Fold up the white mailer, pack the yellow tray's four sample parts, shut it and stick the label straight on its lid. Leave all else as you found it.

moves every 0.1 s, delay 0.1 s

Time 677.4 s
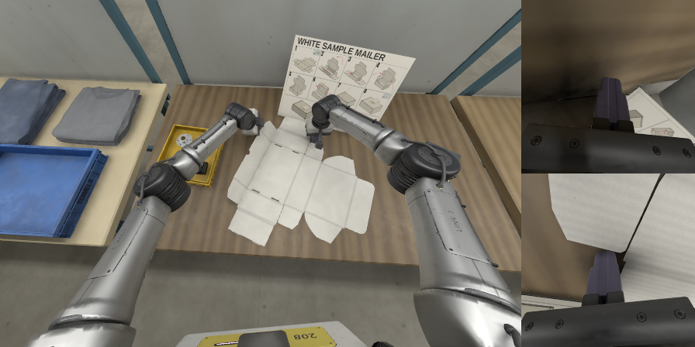C566 R559660364505600500400505498000e593592295 L499653375538583541501456590000e438605288 E496566

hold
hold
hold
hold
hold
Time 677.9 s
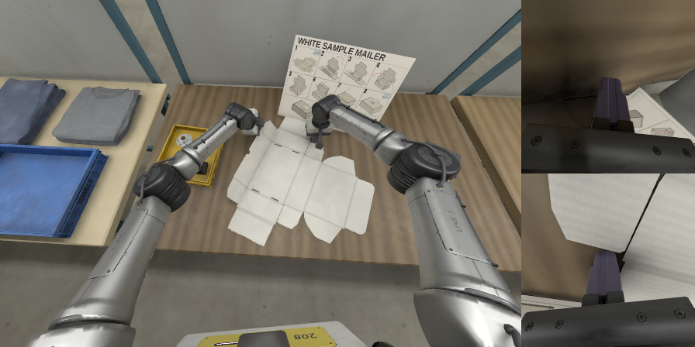C566 R559660364505600500400505498000e593592295 L499653375538583541501456590000e438605288 E496566

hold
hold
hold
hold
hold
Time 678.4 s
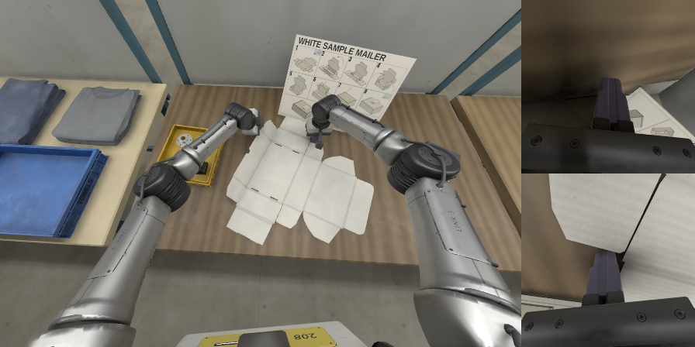C566 R559660364505600500400505498000e593592295 L499653375538583541501456590000e438605288 E496566

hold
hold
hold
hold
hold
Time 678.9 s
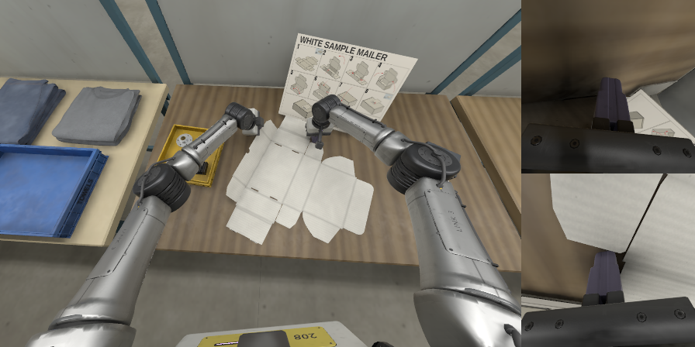C566 R559660364505600500400505498000e593592295 L499653375538583541501456590000e438605288 E496566

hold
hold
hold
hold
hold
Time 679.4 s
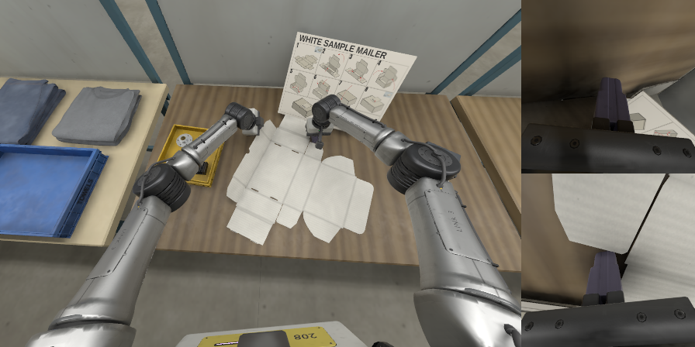C566 R559660364505600500400505498000e593592295 L499653375538583541501456590000e438605288 E496566

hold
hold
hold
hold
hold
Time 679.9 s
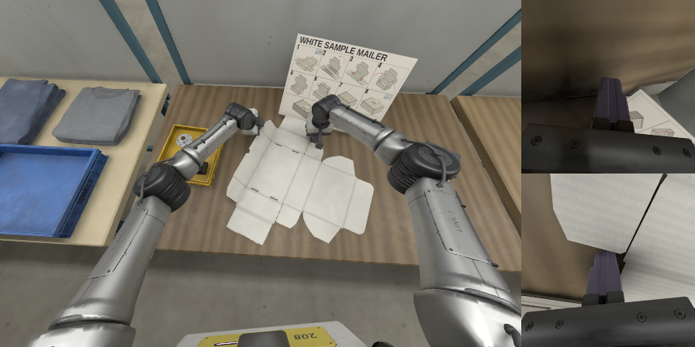C566 R559660364505600500400505498000e593592295 L499653375538583541501456590000e438605288 E496566

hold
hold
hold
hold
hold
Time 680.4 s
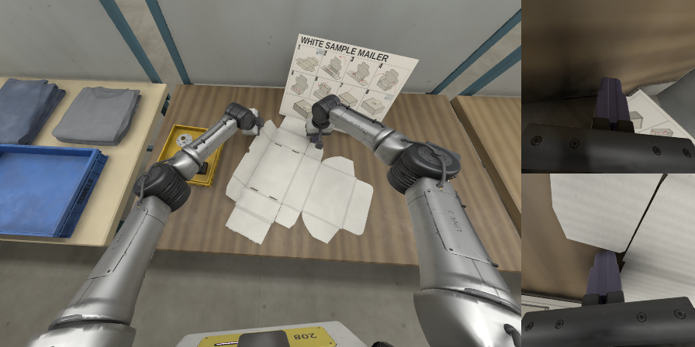C566 R559660364505600500400505498000e593592295 L499653375538583541501456590000e438605288 E496566

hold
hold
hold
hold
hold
